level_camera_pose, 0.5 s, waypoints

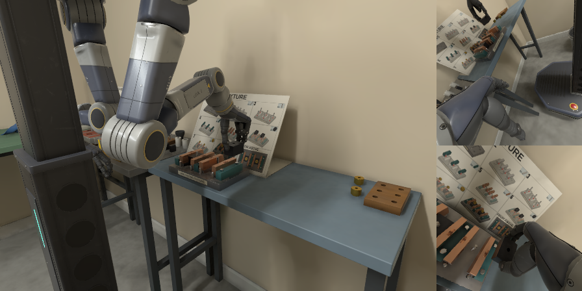R 40 251 821, 0 100 0, 68 0 73, 48, tips 15 15 124, 23 78 125, 6 78 125, -10 43 56, -22 42 51. L -479 366 887, 0 100 0, -100 0 -1, 96, tips 15 12 123, 21 -106 124, 4 -106 125, -13 -107 122, -28 -104 102. Base. Camera 1203, -1 30 96, 100 4 0
R510563455500600500568500573048t500500500i500500500m500500500r500500500l500500500 L380592472500600500400500499096t500500500i500500500m500500500r500500500l500500500 B500500500

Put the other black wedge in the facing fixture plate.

R496566464500600500568500573034t502529493i499484497m500485496r500500501l501499501
